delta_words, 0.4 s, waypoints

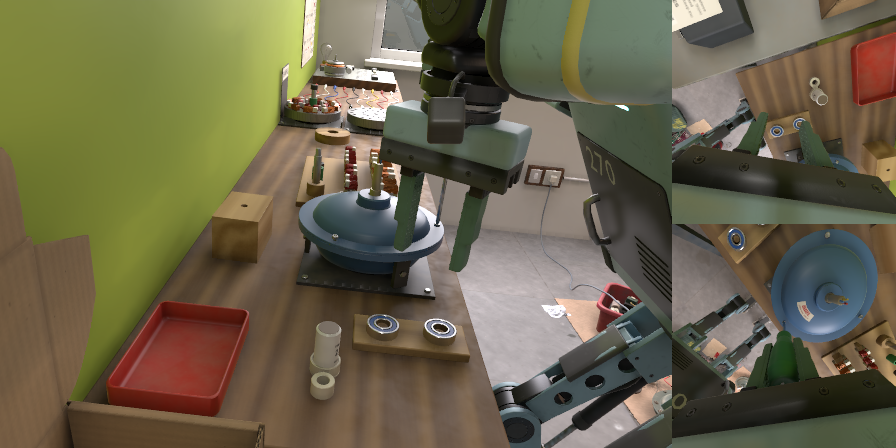R 184 179 711, 1 100 0, -91 1 42, 27. L 107 204 416, -1 100 1, -84 -2 55, 45. Base. Camera 387, 4 42 91, 100 -9 0

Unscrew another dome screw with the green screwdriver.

R right 2 down 2 away 1 ccw 53 close 27 L right 0 tipaway 0 B500500500
